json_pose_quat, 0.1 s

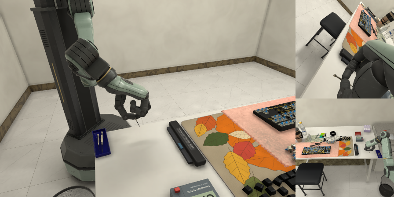R 633 -355 65, 12 -10 -99, 73 68 2, 0, tips 22 47 129, 25 64 131, 8 54 76, -14 51 67. Camera 935 -766 432, -45 74 -49, 86 50 -4
{"arm": {"position": [0.633, -0.355, 0.065], "rotation": [0.073, 0.399, 0.914, -0.021], "gripper": 0.000, "thumb": [0.022, 0.047, 0.129], "index": [0.025, 0.064, 0.131], "middle": [0.008, 0.054, 0.076], "ring": [-0.014, 0.051, 0.067]}}

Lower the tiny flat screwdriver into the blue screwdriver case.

{"arm": {"position": [0.597, -0.391, 0.065], "rotation": [0.072, 0.387, 0.919, -0.025], "thumb": [0.023, 0.053, 0.126], "index": [0.026, 0.057, 0.128], "middle": [0.008, 0.053, 0.076], "ring": [-0.013, 0.051, 0.068]}}
